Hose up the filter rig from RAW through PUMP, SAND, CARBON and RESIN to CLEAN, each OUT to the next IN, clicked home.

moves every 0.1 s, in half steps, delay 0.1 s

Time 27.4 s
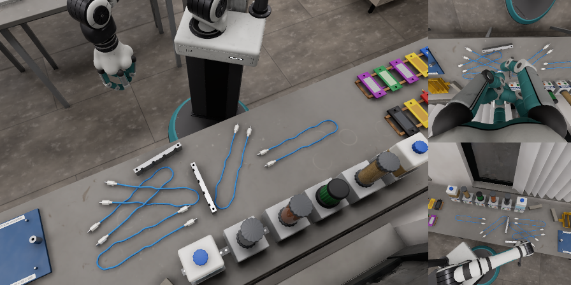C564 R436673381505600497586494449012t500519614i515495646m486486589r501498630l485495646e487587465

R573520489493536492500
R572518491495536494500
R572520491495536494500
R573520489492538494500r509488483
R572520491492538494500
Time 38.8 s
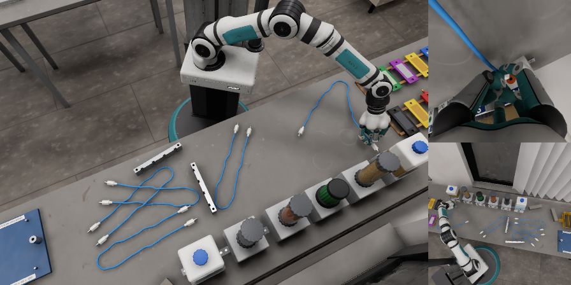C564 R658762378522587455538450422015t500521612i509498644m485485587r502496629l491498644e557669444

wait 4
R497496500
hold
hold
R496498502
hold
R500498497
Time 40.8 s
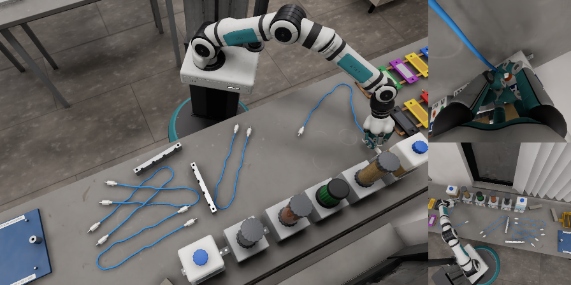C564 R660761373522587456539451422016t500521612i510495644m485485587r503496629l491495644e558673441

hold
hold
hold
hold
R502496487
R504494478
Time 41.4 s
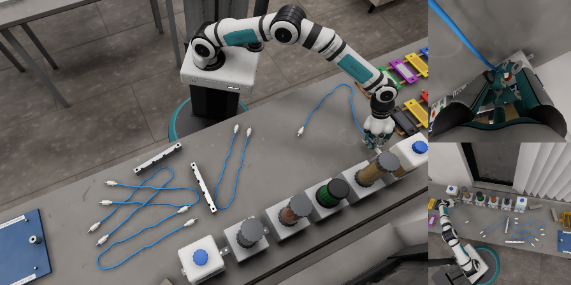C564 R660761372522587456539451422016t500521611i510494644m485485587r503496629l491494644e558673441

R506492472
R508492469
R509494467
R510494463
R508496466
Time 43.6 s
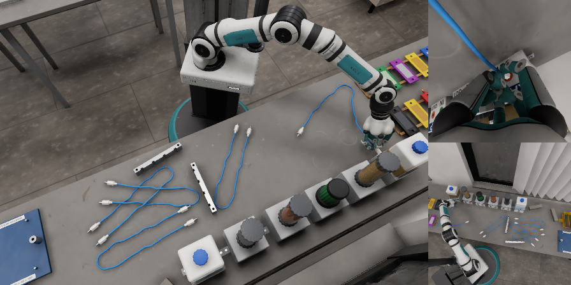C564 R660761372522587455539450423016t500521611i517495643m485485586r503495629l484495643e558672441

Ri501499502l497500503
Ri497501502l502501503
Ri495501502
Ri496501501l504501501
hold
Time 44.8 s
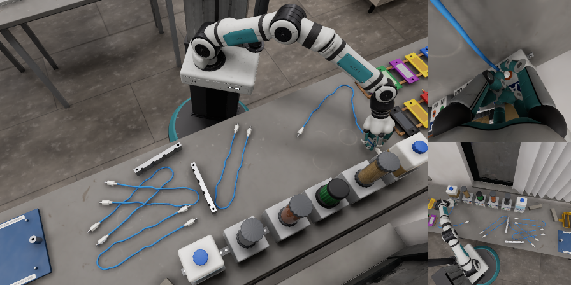C564 R659759373522587455538450422017t500521611i516495646m485485586r503495628l484495647e557671442

R466462562500530500500
R452482561500534500500
R439494549500536500500
R428502536500536500500
R423506530502536501500
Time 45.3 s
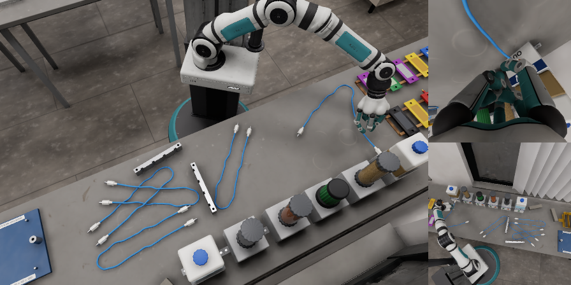C564 R646750388509586450514450415016t500521611i516495646m485485586r503495628l484495647e550658452

R419508522502536501500
R420510518502536501500
R421512516500536500500
R419512515499536502500
R418512514500536503500
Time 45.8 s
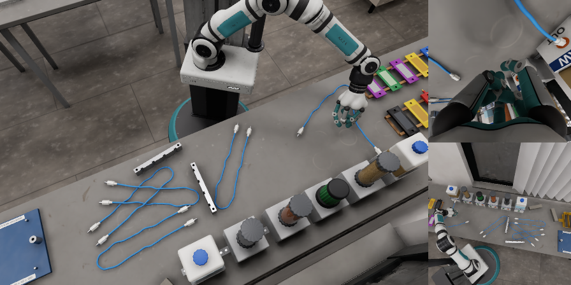C564 R625754393492587450485450415017t500521611i516495646m485484586r503495628l484495647e543652454

R418510514502536501500
R419510515500536500500
R420510513500536500500
R429510512500532500500
R438510509502526501500
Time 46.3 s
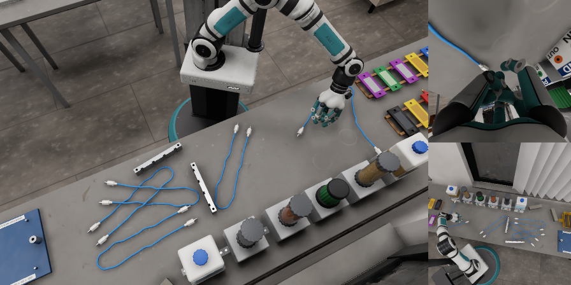C564 R603757397477587456458450424017t500522611i516495646m485485586r503495628l484495647e536647455

R452506507502516501500
R466504505
R482500504
hold
R497500500
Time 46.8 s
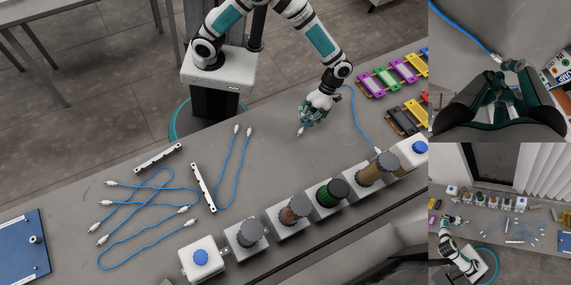C564 R593758398472587459451450428017t500521611i516495646m485484585r503495628l484495647e533645456

hold
hold
hold
hold
R499522502
R499544502
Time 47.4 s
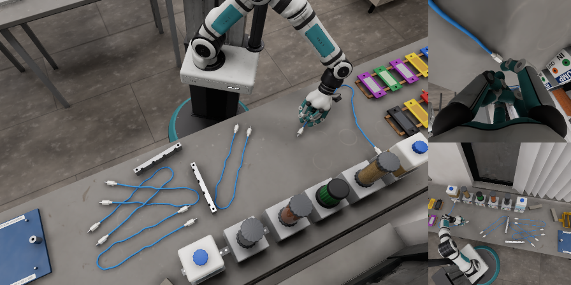C564 R593759398472587459451450428017t500522610i516495646m485485586r503495628l484495647e533645455

R499548502498498499500
R499540502
R499528502
R498520499500500500500
hold
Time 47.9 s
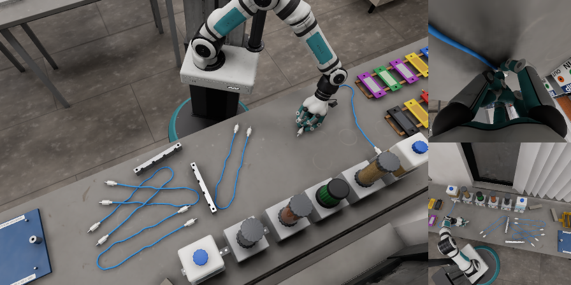C564 R594770398473587458452450428017t500522611i515495646m485484585r503495628l485496646e539649454

R497506500i500499502l500497501
Ri501497503l499495502
Ri502494504l499492503
Ri489499499l510497500
Ri478504485l522504485
Ri480504485l521504485
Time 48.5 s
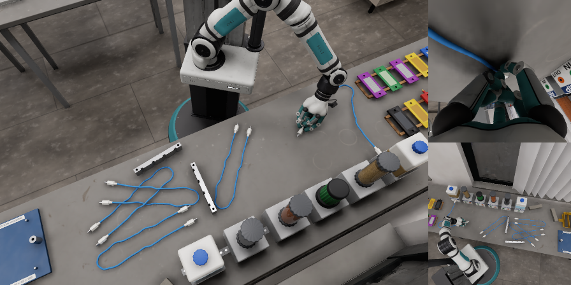C564 R594770399473586458452450428017t500522611i510498647m485484585r503495628l489498646e539649454

R497504498i485502489l514501489
Ri486499491l514498491
Rl513498492
Rl514499492
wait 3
R498474493500498500500
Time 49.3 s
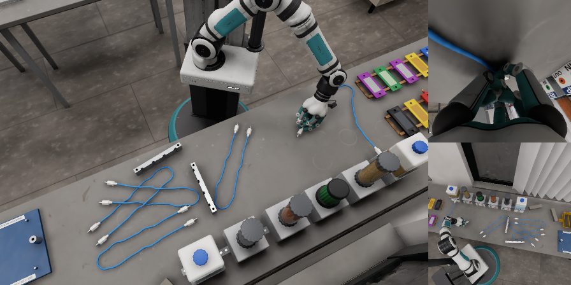C564 R594771398473587458452450428017t500522611i509500644m485484585r503495628l490499644e539649453

R495448486500494500500
R491436481500482500500
R485442479500472500500
R482454467500466500500
R482466454500464500500
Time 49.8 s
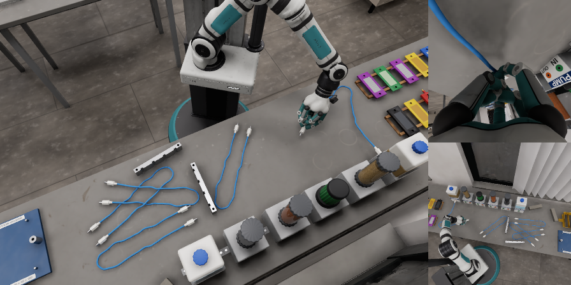C564 R592759394478587455461450423017t500522610i509499644m485484586r503495628l490499644e531644455

R483482445500464500500
R482492440499464502500
R484500438499464502500
R484502438498464499500
R485506439498464499500
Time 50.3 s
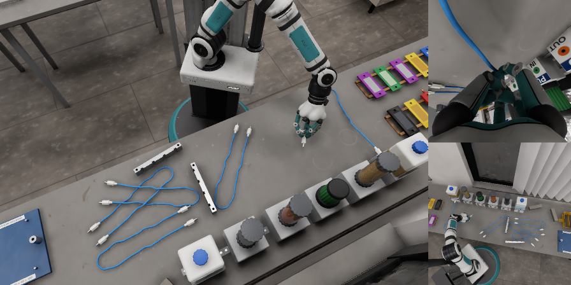C564 R588755378495586450493450414017t500522610i509499644m485484586r503495628l490499644e521640453

R491508438500464500500
R497514440500464500500
R502518440500462500500
R504518441500462500500
R507516440498466499500
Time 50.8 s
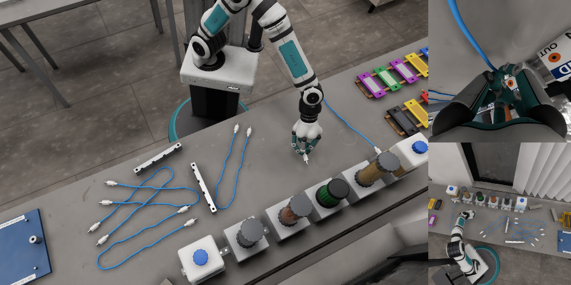C564 R588759362511587451519450416017t500522611i509499644m485484585r503495628l490499644e520642447

R511510441498472499500
R514504448500480500500
R513500460500490500500
R510498473
R507498488
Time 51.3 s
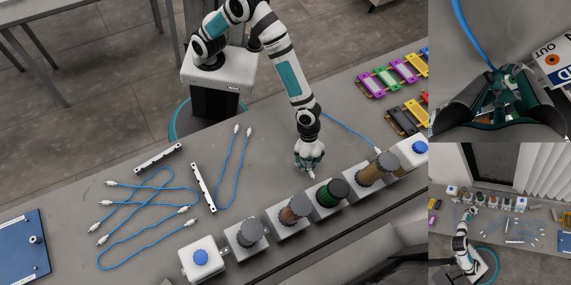C564 R592762347521587455537450422017t500522610i509499644m485484585r503495628l490499644e523647436

hold
R498496503
hold
hold
R499498502
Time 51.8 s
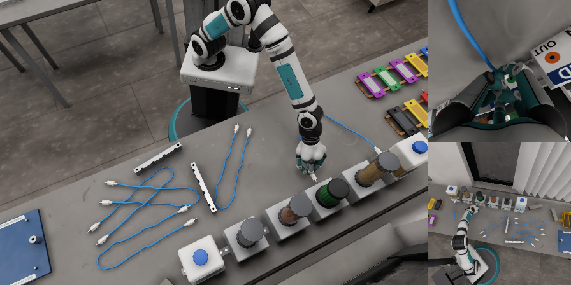C564 R592762346521587455537450422018t500522610i509499644m485484585r503495628l490498644e524647436

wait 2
R502494501498496499500
R506492502497494498500
R506494499
R504496495
R503498492
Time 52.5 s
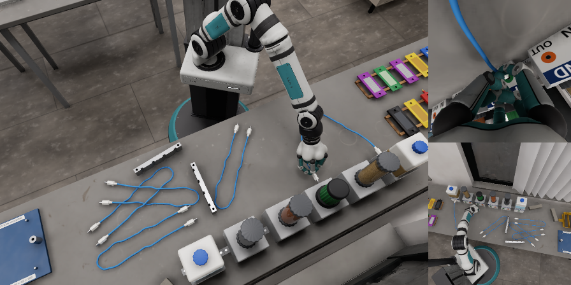C564 R594761345523586454539449424018t500522610i509499644m485484585r503495628l490498644e524648436

R503498492
R504496488500498500500
R503496482502496501500
R507494478
R512490474
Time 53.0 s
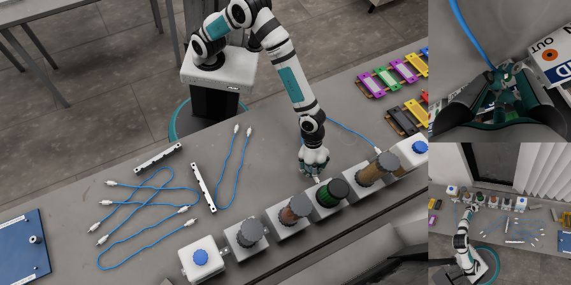C564 R595761342523586455540450424018t500522610i509495644m485484585r503495628l491495644e525649434

R514490471
R513492470
R514490468l513509491
R513492465l513511491
R513494470
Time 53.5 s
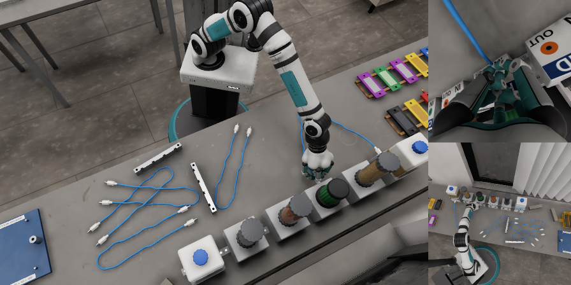C564 R597759338523587457541451423018t500522610i509485645m484484585r504495628l491484644e526652431

R510496473497500498500
hold
hold
hold
R511498468
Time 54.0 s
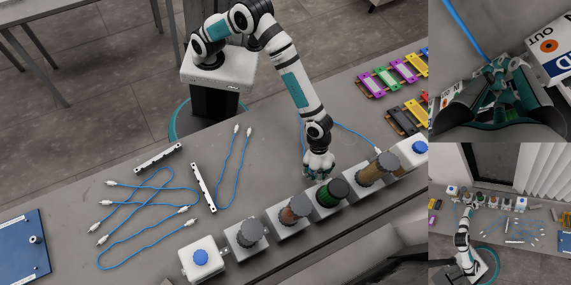C564 R597759337522588458541452422018t500522610i509482645m485484585r503495628l491481644e527653430

R513496460
R511498461
hold
R512500464
hold
hold
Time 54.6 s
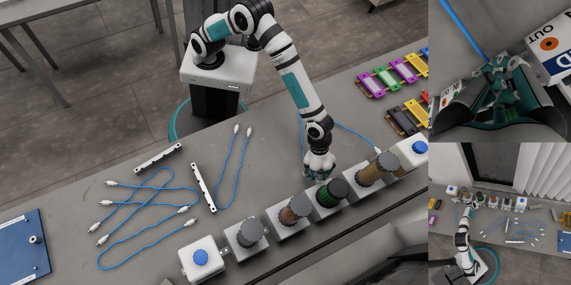C564 R597759336522588457541452422018t500522610i509478645m484484585r503494628l492478644e527653429

R515500459
R516500455
R516500455
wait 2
R502504494500500500500
hold
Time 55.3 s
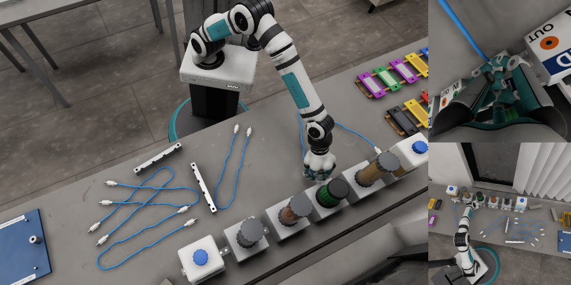C564 R597758336521588457540452422019t500522609i509478645m485484585r503493628l492477644e527653430

Ri485516490l513516491
Ri485515490l513515491
hold
R505502484495498496500
R505504479492498494500
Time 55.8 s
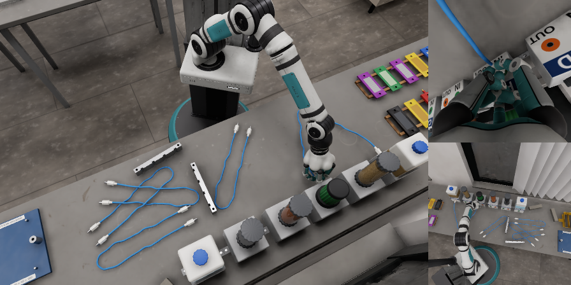C564 R597759337520589458541453421019t500522610i509485645m484484585r504494627l491485644e527653430

R501508488490498493500
R491516508
R490518517
R493512510
Ri485501491l514501492
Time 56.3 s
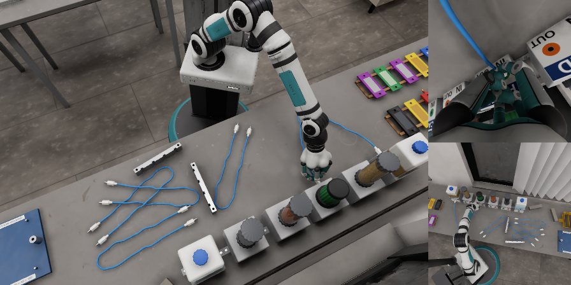C564 R596761339524586455540449424019t500523610i509496644m484484585r503494628l491495644e526651432

Rl514499492
hold
Ri511497500l489497500
hold
Ri511498500l489498500
Ri507498501l492498501
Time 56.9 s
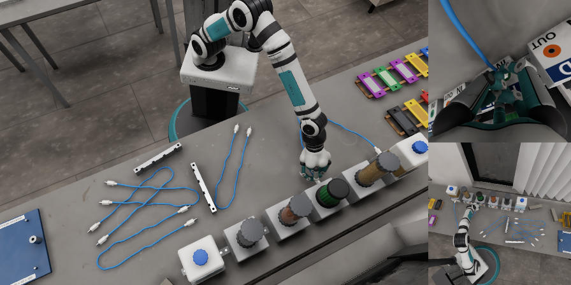C564 R596762339524586455540449424019t500523610i517495643m484484585r504494628l484494643e526651432

Ri500500502l500500502
Ri496500503l503501503
Rl505502502
Rl504501502
hold
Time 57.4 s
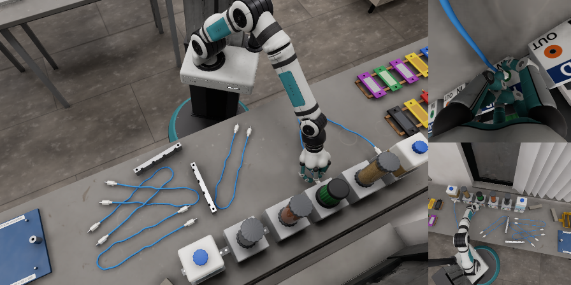C564 R596762339524586455540449424019t500522610i518494646m484483584r504493626l482494646e526651432

hold
Ri499500500
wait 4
R499498504
hold
hold
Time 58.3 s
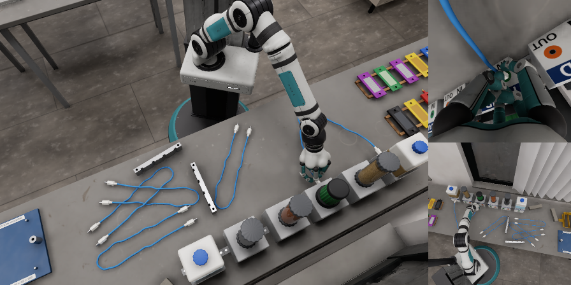C564 R596762339524586455540449424019t500522610i516495646m484483583r504494626l485495647e526651432

hold
hold
R493466512500496500500
R488440523500490500500
R483442530500480500500
R482466531500468500500
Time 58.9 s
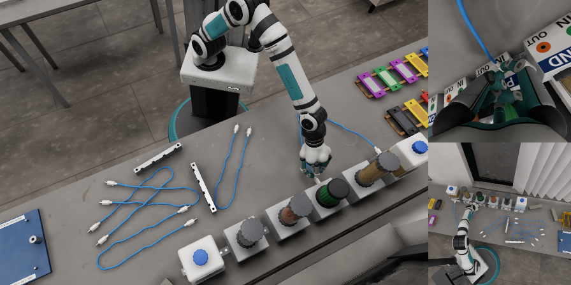C564 R594754342526586456544449426019t500523609i515495646m484484584r504494627l485495647e522647436

R481480533501462498500
R479486535501460498500
R475490537500460500500
R472494534500460500500
R469498532500460500500
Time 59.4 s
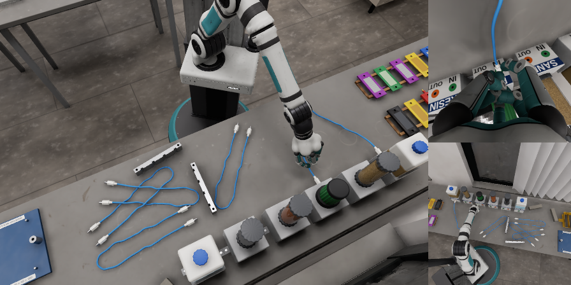C564 R589750351540586468567449446019t500523610i515495646m484483583r504493626l485495647e514642441

R469500529500460500500
R467500528500460500500
R465502527500460500500
R463504527499460502500
R462502524499460502500
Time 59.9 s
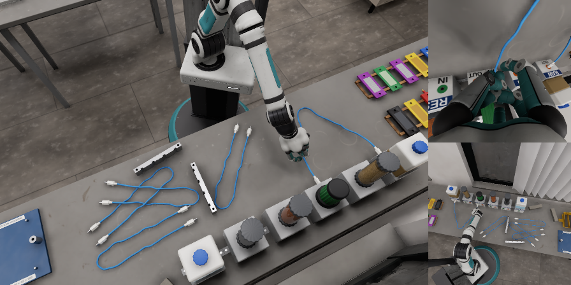C564 R580751360549586486583449477019t500523609i515495646m484484584r504494627l485495647e508640443

R462502524500462500500
R463504523500462500500
R463504523502460501500
R463504523502460501500
R463504523500462500500
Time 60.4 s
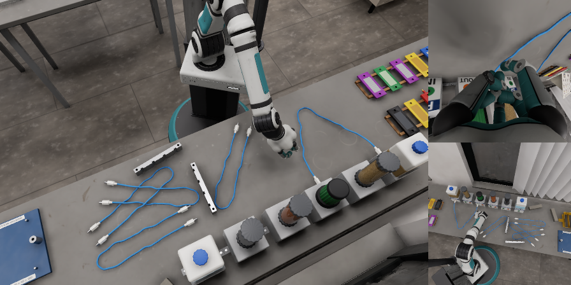C564 R571752366551586503586449505019t500523610i515495646m484483583r504494626l485495647e505640441

R463504523500462500500
R462506524500460500500
R463506523500460500500
R463504523499462502500
R463504523499462502500
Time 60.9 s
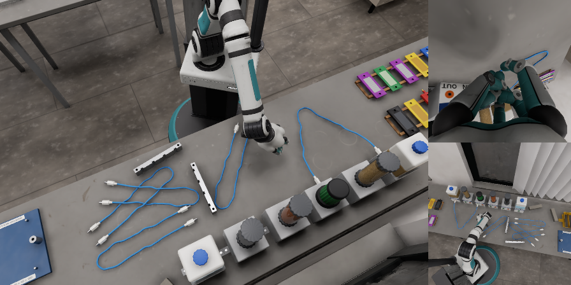C564 R561754372547586521578449535019t500523609i515495646m484483583r504494627l485495647e504641438

R463504523500462500500
R463504523500462500500
R463504523500460500500
R466504522500460500500
R466504522500462500500
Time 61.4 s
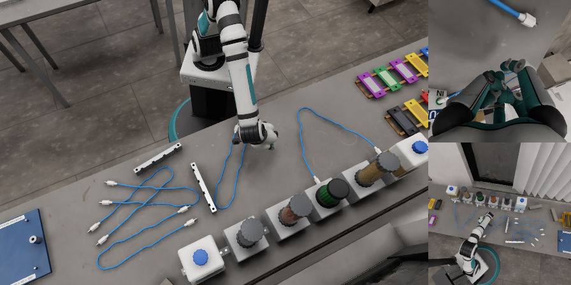C564 R551755378536586536560449562019t500523610i515495646m484483583r504494627l485495647e503642435

R463504523500462500500
R463506523499462502500
R465506524499462502500
R465504524502460501500
R465504524500462500500
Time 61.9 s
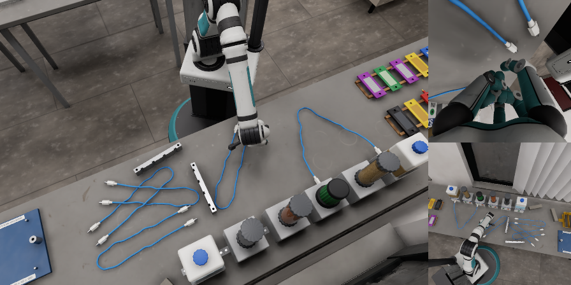C564 R541757384521586546535450579019t500523609i515495646m484483583r504494627l485495647e503643434

R467504521500476500500
R471502519500490500500
R482502511500496500500
R494500505
hold
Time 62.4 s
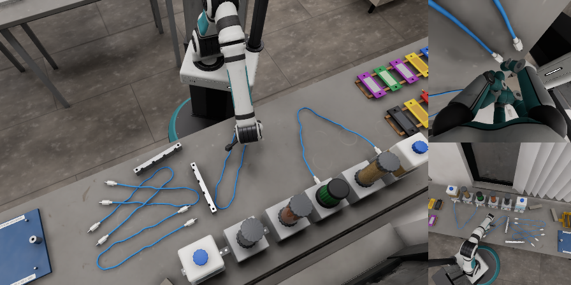C564 R534758388513586549522450584020t500523609i515495646m484483583r504494627l485495647e502642435

hold
hold
R499520504499502502500
R498542506499504502500
R499548504499504502500
R498542503
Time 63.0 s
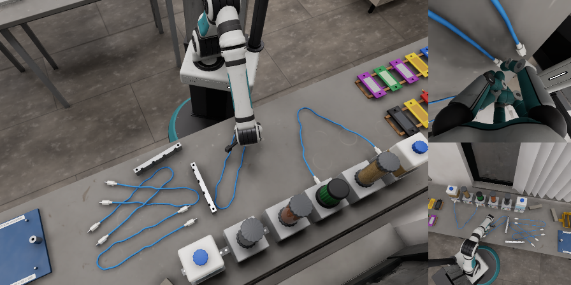C564 R534764388513587548524450583019t500523609i515495646m484483583r504494627l485495647e503643433

R498530503
R499520502
R499510502
Rl499498500
Ri500496502l498495501
Ri500494503l497492502
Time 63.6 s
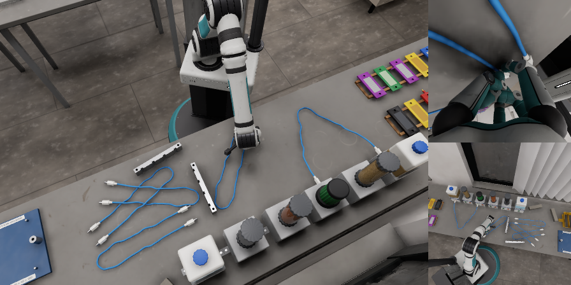C564 R534770388513587548524451583020t500523610i515497646m484483583r504494626l485497646e504645429

Ri489499499l511498498
Ri478505486l521503488
Ri481504486l519504488
Ri486502489l512502492
Ri485499490l511499493
Rl510499494
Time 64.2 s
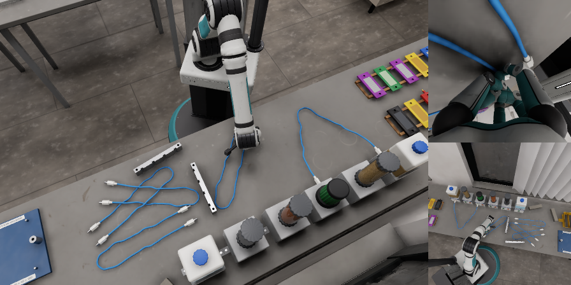C564 R534771388513587548524450583020t500523609i509500644m484483583r504494627l491499643e504646429

Ri484500490
R499498502
Ri484501489
Ri483501489
hold
hold
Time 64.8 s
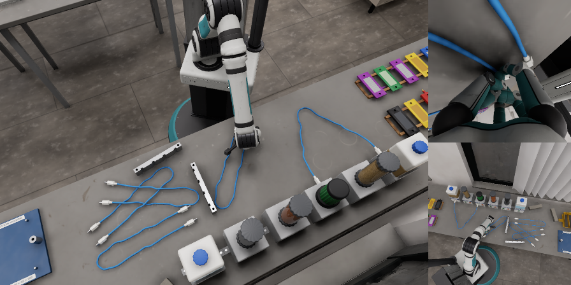C564 R534771388513587548524450583020t500523609i509499644m484483583r504494627l490498643e504646429

R504472495500504500500
R506448489500508500500
R502446487500518500500
R498456489500532500500
R498466486501538498500
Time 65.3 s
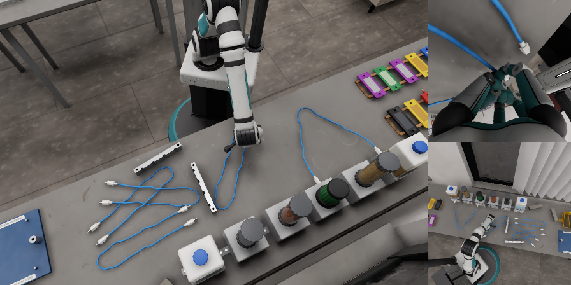C564 R535762386518587546533451580020t500523608i508499643m484483583r504494627l490498644e503643433

R502472484500538500500
R505478479500538500500
R511484478498538499500
R511488478498538499500
R511490478500538500500
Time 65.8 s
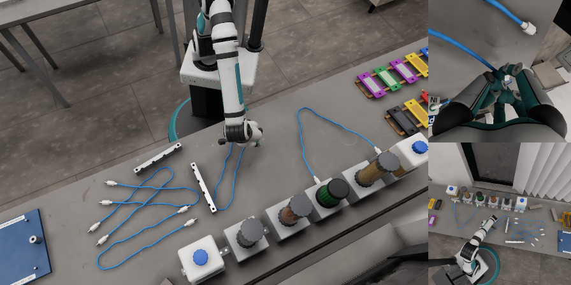C564 R538756379535587535561451562020t500523609i508499643m484483583r504494627l489498644e499640437

R513492480500538500500
R514494481498538499500
R514496481498538499500
R514496481500538500500
R516498482500538500500
